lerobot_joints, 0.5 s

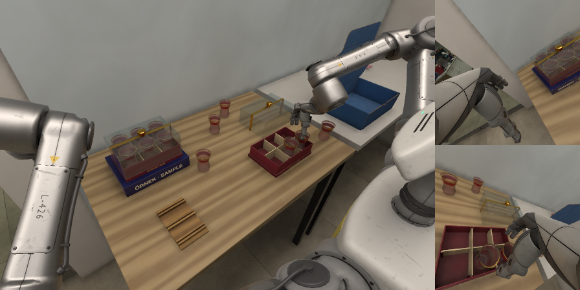R joints 127 81 -109 135 -98 87 -66, 444 -272 150, 0 0 -100, 77 -64 0, 74, tips 11 6 134, 26 96 136, 7 96 136, -11 43 71. L joints 61 85 -26 106 82 -88 35, 622 462 275, 0 0 -100, -100 0 0, 104, tips 9 10 133, 25 -112 135, 6 -113 135, -11 -113 131. Torso joints 597. Base. Camera 99 445 700, 56 -50 -66, -66 -75 2
{"right_j1.pos": 127.3, "right_j2.pos": 80.9, "right_j3.pos": -109.3, "right_j4.pos": 135.0, "right_j5.pos": -97.5, "right_j6.pos": 86.6, "right_j7.pos": -66.1, "right_grip.pos": 72, "right_thumb_x.pos": 11.2, "right_thumb_y.pos": 5.6, "right_thumb_z.pos": 134.0, "right_index_x.pos": 25.8, "right_index_y.pos": 96.2, "right_index_z.pos": 135.6, "right_middle_x.pos": 7.2, "right_middle_y.pos": 96.4, "right_middle_z.pos": 135.7, "right_ring_x.pos": -11.0, "right_ring_y.pos": 43.2, "right_ring_z.pos": 71.2, "left_j1.pos": 60.8, "left_j2.pos": 85.2, "left_j3.pos": -26.4, "left_j4.pos": 105.6, "left_j5.pos": 82.3, "left_j6.pos": -87.6, "left_j7.pos": 34.8, "left_grip.pos": 100, "left_thumb_x.pos": 8.8, "left_thumb_y.pos": 10.0, "left_thumb_z.pos": 133.1, "left_index_x.pos": 24.9, "left_index_y.pos": -112.5, "left_index_z.pos": 134.8, "left_middle_x.pos": 6.5, "left_middle_y.pos": -112.6, "left_middle_z.pos": 135.3, "left_ring_x.pos": -11.3, "left_ring_y.pos": -113.2, "left_ring_z.pos": 131.3, "t1.pos": 597.0, "forward.pos": 0.0, "left.pos": 0.0, "turn_left.pos": 0.0}

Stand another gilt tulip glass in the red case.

{"right_j1.pos": 127.3, "right_j2.pos": 104.4, "right_j3.pos": -109.3, "right_j4.pos": 132.4, "right_j5.pos": -101.9, "right_j6.pos": 90.2, "right_j7.pos": -88.6, "right_grip.pos": 72, "right_thumb_x.pos": 10.8, "right_thumb_y.pos": 5.4, "right_thumb_z.pos": 134.0, "right_index_x.pos": 25.8, "right_index_y.pos": 96.2, "right_index_z.pos": 135.5, "right_middle_x.pos": 7.2, "right_middle_y.pos": 96.6, "right_middle_z.pos": 135.7, "right_ring_x.pos": -11.0, "right_ring_y.pos": 43.2, "right_ring_z.pos": 71.3, "left_j1.pos": 60.8, "left_j2.pos": 85.1, "left_j3.pos": -26.5, "left_j4.pos": 105.4, "left_j5.pos": 82.2, "left_j6.pos": -87.6, "left_j7.pos": 34.8, "left_grip.pos": 100, "left_thumb_x.pos": 8.8, "left_thumb_y.pos": 10.0, "left_thumb_z.pos": 133.1, "left_index_x.pos": 24.9, "left_index_y.pos": -112.5, "left_index_z.pos": 134.8, "left_middle_x.pos": 6.5, "left_middle_y.pos": -112.6, "left_middle_z.pos": 135.3, "left_ring_x.pos": -11.3, "left_ring_y.pos": -113.2, "left_ring_z.pos": 131.3, "t1.pos": 597.0, "forward.pos": 0.0, "left.pos": 0.1, "turn_left.pos": 0.0}
